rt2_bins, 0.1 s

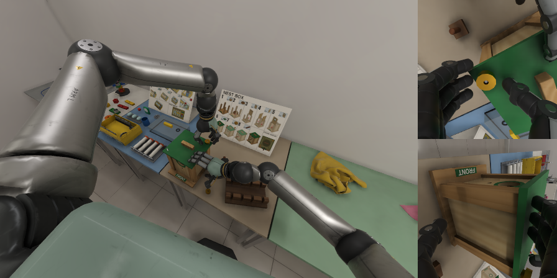R 440 179 143, 17 80 -57, 11 56 82, 109, tips 0 -64 145, 23 63 146, 0 63 147, -23 63 146. L 554 189 206, 1 0 -100, -68 73 0, 38, tips 0 29 145, 23 -27 147, 0 -27 147, -23 -27 146. Base. Head 20 48. Camera 127 27 729, 63 22 -75, 34 -94 0

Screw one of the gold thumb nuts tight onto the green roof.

0 128 128 128 128 128 128 64 128 128 128 128 128 128 128 128 128 128 128 129 128 128 128 127 128 173 206 128 125 128 128 131 128 128 131 128 128 131 128 128 128 128 128 128
